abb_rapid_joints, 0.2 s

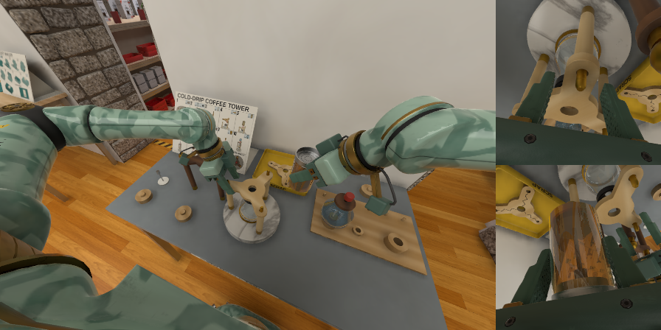R joints 117 32 -102 122 97 -59 54, 441 3 1059, 30 49 -82, -85 52 0, 56. L joints 92 61 -93 121 112 -76 -1, 425 192 943, 6 -36 -93, 99 17 0, 52. Torso joints 312. Base. Head 22 46. Camera 151 30 1349, 64 26 -72, 37 -93 0
T_ROB_R: MoveAbsJ [116.7,31.9,-102.3,122.4,96.5,-58.7,54.2], vmax, fine, tool0;
T_ROB_R: g_MoveTo 56.3;
T_ROB_L: MoveAbsJ [91.8,61.2,-93.3,121.0,112.3,-75.5,-1.3], vmax, fine, tool0;
T_ROB_L: g_MoveTo 51.9;
Set_torso [312.0];
Set_base [0.0,0.0,0.0];
Set_head [22.0,46.0];

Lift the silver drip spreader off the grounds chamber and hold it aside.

T_ROB_R: MoveAbsJ [115.1,22.1,-102.2,117.8,92.1,-58.7,61.3], vmax, fine, tool0;
T_ROB_R: g_MoveTo 44.0;
T_ROB_L: MoveAbsJ [95.9,63.3,-92.8,122.7,115.7,-79.2,5.0], vmax, fine, tool0;
Set_base [-0.1,0.0,0.0];
